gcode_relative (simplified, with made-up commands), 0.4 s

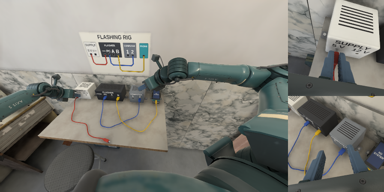R 481 -215 165, 70 26 -67, 34 -94 0, 46. L 734 150 46, 59 -37 -71, -52 -85 1, 10. Base. Head -25 39. Camera 105 -36 437, 70 -33 -63, -43 -90 0

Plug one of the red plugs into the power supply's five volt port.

T2 G91 G1 X7.5 Y-4.3 Z-0.3 A0.1 B0.3 C-0.1 S0.0
